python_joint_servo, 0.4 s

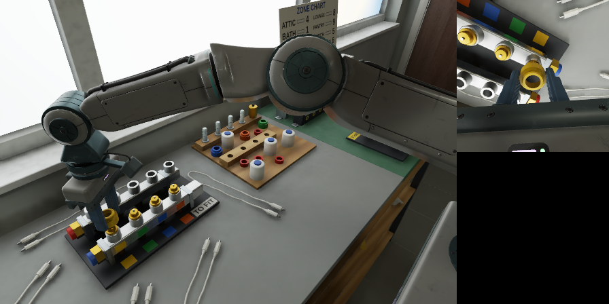R joints -21 68 35 45 -33 73 -168, 646 387 126, 0 1 -100, -56 83 0, 37. Torso joints 556. Base. Camera 189 502 571, 58 -58 -58, -71 -70 0
arm.servo_j([-0.368, 1.190, 0.608, 0.794, -0.582, 1.279, -2.931])
arm.gripper.move(0.037)
torso.move(0.556)
base.move(0.000, 0.000, 0.000)

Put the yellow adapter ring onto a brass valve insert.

arm.servo_j([-0.368, 1.224, 0.597, 0.811, -0.591, 1.230, -2.922])
arm.gripper.move(0.029)
